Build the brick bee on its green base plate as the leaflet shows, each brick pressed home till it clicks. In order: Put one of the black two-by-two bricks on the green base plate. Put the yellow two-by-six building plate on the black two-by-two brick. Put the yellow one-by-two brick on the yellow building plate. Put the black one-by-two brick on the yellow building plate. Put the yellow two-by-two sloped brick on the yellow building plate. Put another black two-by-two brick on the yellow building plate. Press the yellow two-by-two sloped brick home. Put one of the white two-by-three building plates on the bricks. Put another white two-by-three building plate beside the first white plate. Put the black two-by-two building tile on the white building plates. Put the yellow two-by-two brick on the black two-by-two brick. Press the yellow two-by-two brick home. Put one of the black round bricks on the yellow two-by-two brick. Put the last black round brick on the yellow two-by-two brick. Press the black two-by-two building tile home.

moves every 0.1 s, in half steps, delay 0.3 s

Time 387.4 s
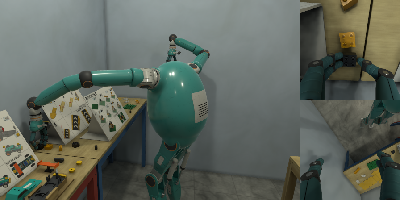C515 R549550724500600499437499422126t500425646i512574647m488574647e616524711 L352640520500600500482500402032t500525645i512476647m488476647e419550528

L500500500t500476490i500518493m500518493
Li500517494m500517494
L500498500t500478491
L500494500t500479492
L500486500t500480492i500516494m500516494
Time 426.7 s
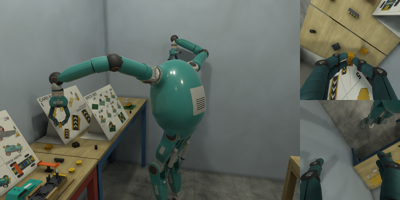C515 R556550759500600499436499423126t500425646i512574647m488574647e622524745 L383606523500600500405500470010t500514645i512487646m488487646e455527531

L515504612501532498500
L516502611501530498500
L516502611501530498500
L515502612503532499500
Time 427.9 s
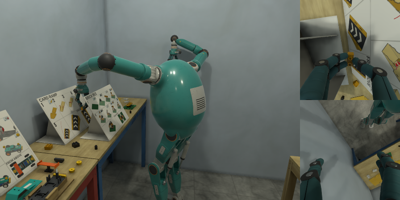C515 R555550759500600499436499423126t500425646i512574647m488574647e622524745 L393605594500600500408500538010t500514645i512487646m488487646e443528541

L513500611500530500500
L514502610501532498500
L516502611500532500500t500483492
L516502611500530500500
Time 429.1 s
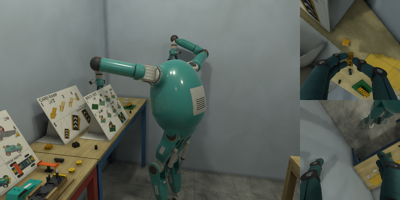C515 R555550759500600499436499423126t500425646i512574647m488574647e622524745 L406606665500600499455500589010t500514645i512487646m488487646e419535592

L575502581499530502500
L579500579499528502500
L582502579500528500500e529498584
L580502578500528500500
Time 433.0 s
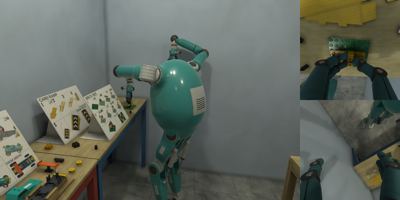C515 R556550759500600499436499423126t500425646i512574647m488574647e622524745 L458631723499600495524505597010t500514645i512488646m488487646e444555654

L500508500
L500510500
L500510500
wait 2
L500506500t500491497i500509497m500508497
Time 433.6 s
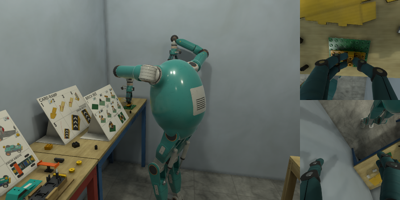C515 R556550758500600499436499423126t500425646i512574647m488574647e622524745 L458632723499600495524505597010t500514645i512488646m488487646e444555654

L500502500t500501500i500501500m500501500
L500500500t500502500i500499500m500499500
Lt500503500i500497500m500497500
Lt500503500i500496500m500496500
hold
Li500497500m500497500
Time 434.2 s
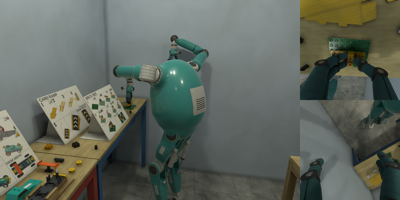C515 R555550759500600499436499423126t500425646i512574647m488574647e622524745 L458632723499600495524505597013t500517645i512486646m488486646e443555654

Lt500503500i500496500m500496500
Lt500503500i500496500
hold
Lm500498500
L500498500i500499500
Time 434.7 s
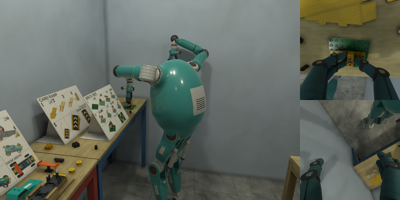C515 R556550759500600499436499423126t500425646i512574647m488574647e622524745 L458632723499600495524505597020t500520645i512482646m488482646e443555654

L500486500
L500470500
L500464500
L500470500
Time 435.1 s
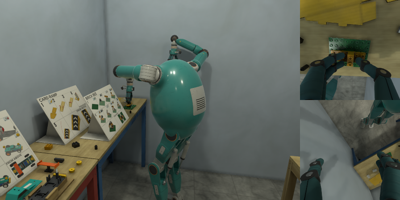C515 R556550759500600499436499423126t500425646i512574647m488574647e622524745 L458631723499600495524505597026t500522645i512479646m488479646e443555654

L500482500
hold
hold
hold
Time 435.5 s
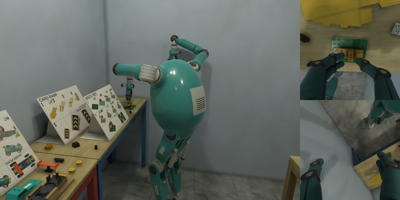C515 R556550759500600499436499423126t500425646i512574647m488574647e622524745 L457624723498600495524505597026t500522645i512479646m488479646e443551654

Le502486504
L502500501e507466507
Le513454509
Le518450510
Le521452512
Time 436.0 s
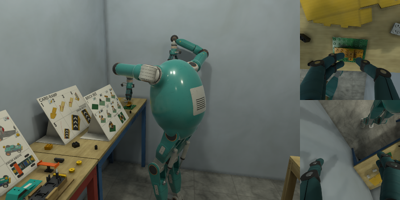C515 R555550759500600499436499423126t500425646i512574647m488574647e622524745 L458624723499600495524505597026t500522645i512479646m488479646e443549654

Le524456512
Le526458511
Le530460513
L500500500e532464513
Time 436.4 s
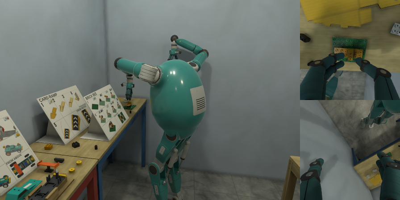C515 R556550759500600499436499423126t500425646i512574647m488574647e622525745 L458624723498600495524505597026t500522645i512479646m488479646e446539657

L499498502e528472509
Le514486505
hold
hold
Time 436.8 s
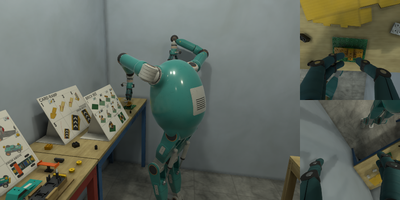C515 R556550759500600499436499423126t500425646i512574647m488574647e622525745 L458625723499600495523505597026t500522645i512479646m488479646e453531660

hold
L499500497
L495504487501502498500
L486506471503506499500
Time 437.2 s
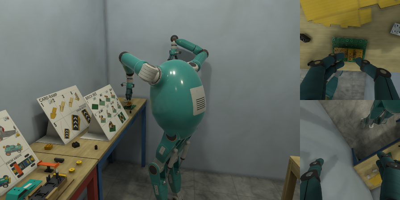C515 R555550759500600499436499423126t500425646i512574647m488574647e622525745 L457624723498600495524505597026t500522645i512479646m488479646e454529660

L477508450503512499500
L470510431501518498500t500505500i500495500m500496500
L467512418501520498500t500508500i500492500m500492500
L463514413503520499500
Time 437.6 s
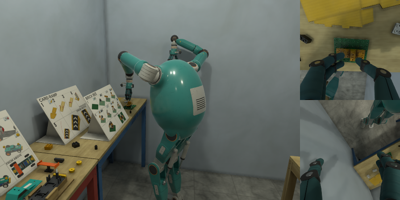C515 R556550759500600499436499423126t500425646i512574647m488574647e622525745 L456625720499600496525504597026t500522645i512479646m488479646e452528658

L461514412503522499500e457474439
L461514412501522498500e461478437
L464512419502520497500e465484439
L470512428501516498500e462498439
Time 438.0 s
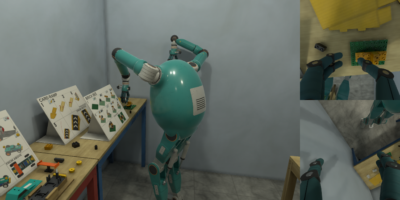C515 R555550759500600499436499423126t500425646i512574647m488574647e622525745 L449627704499600498539502592038t500528646i512473647m488473646e442522647

L477512445501512498500e465510449
L485506465500508500500e476508464
L491500484500504500500e491502484
Le498502496
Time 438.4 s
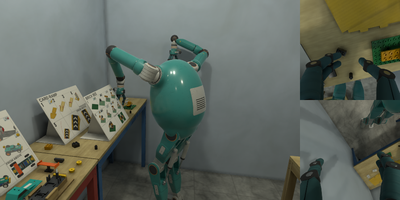C515 R556550759500600499436499423126t500425646i512574647m488574647e622524745 L441630687500600500552500586042t500530645i512471647m488471646e434519633

hold
hold
hold
hold
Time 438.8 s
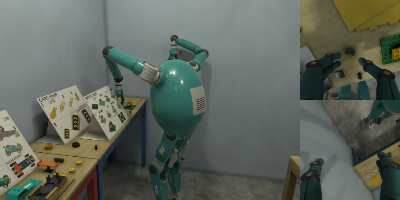C515 R556550759500600499436499423126t500425646i512574647m488574647e622524745 L439631682500600501555499584042t500530645i512471647m488471646e431519628

L499510502
L499524502499502502500
L497532501
L497532501e493530507
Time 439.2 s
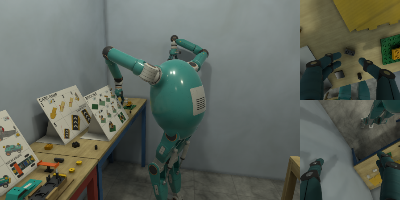C515 R555550759500600499436499423126t500425646i512574647m488574647e622524745 L439631682500600501555499584042t500530645i512471647m488471646e431520628

L497528501500500500500e488532499
L500520500e490524498
L500512500
L500508500
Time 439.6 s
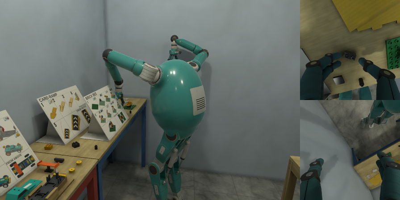C515 R556550759500600499436499423126t500425646i512574647m488574647e622524745 L439637682500600500556500583042t500530645i512471647m488471646e430524630

hold
hold
hold
Lt500492500i500508500m500508500
